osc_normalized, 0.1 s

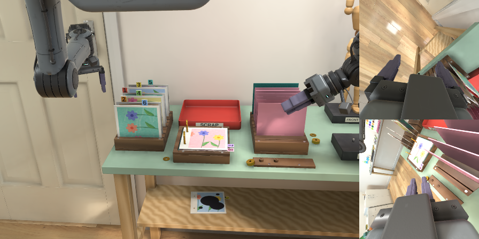R 209 -346 176, 5 83 -55, 65 -45 -62, 16. L 410 333 147, 0 0 -100, 50 -87 0, 94. Base. Camera -773 -166 599, 90 13 -43, 12 -99 -4

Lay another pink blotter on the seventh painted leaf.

[0.038, -0.089, 0.078, -0.108, -0.104, 0.121, 0.66, 0.000, 0.000, 0.000, 0.000, 0.000, 0.000, -1.00, 0.000, 0.000, 0.000]
